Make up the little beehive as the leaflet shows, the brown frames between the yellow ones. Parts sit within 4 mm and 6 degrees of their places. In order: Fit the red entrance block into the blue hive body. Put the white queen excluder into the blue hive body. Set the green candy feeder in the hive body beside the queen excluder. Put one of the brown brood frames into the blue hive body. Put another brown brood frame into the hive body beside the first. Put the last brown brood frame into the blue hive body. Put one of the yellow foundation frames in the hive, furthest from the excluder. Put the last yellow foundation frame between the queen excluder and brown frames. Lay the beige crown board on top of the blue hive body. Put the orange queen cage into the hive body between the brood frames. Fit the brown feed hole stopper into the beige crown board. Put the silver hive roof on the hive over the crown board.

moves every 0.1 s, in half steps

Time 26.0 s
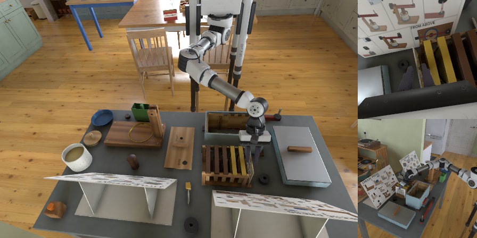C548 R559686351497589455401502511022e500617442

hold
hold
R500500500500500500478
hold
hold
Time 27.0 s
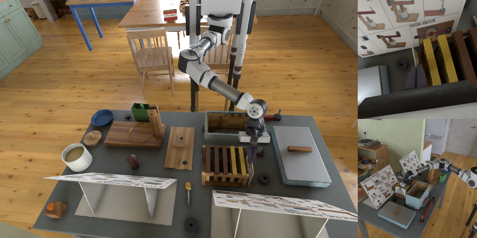C548 R559687351496589455401501511002e500618442

R500452500
R500406500
R502382495
R505386492
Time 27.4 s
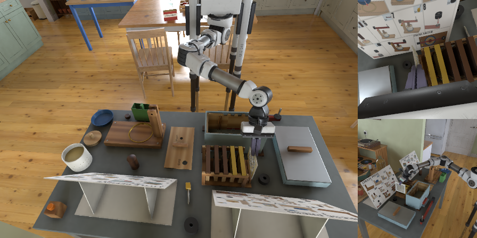C548 R559669350497589455401502511002e500611443

R504390494
R498394507
R482410537
R465432566
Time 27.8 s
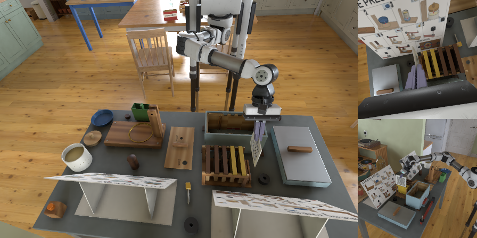C548 R557649355497589455401502511002e500600446

R451462586
R448484596501502502500
R448500600
R448504600
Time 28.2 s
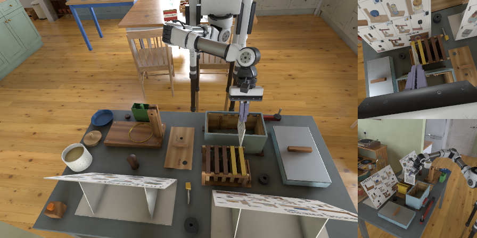C548 R547645375496589454401501511002e485594461

R446510601503500501500
R445516599
R447524599501502502500
R453528592
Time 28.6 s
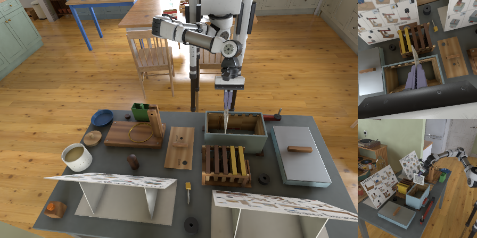C548 R536648395494589454401500512002e472593478

R471520560
hold
hold
hold
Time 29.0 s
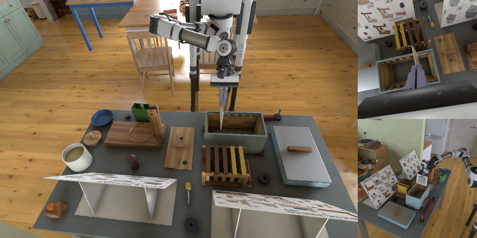C548 R534650400494589455401500512002e468594485

hold
R498500501
R502512499
R507530502502500499500
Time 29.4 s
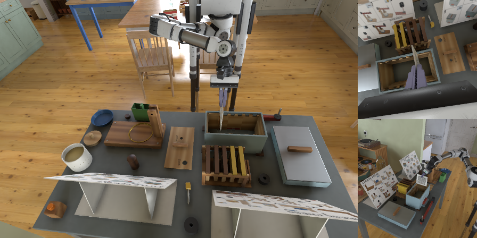C548 R534652400494589455401500512002e468594485

R507544502
R504546500
R500550500
R500558500
